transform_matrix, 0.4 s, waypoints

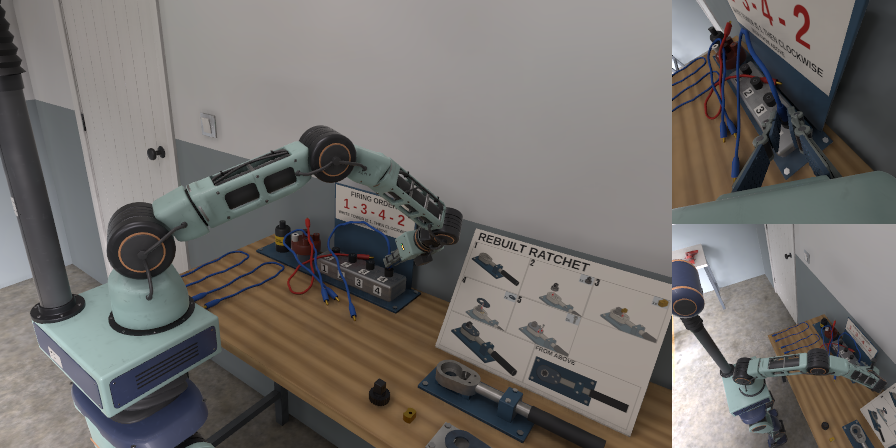R 679 -98 116, 31 68 -67, 91 -42 0, 14. Base. Camera -338 -742 737, 70 59 -40, 65 -76 1
matrix: 0.279 0.908 0.312 0.679 0.603 -0.419 0.679 -0.098 0.747 -0.001 -0.665 0.116; gripper: 0.014
base: 0.000 0.000 0.000

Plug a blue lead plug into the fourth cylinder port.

matrix: 0.288 0.908 0.305 0.679 0.612 -0.420 0.670 -0.099 0.736 -0.006 -0.677 0.093; gripper: 0.000
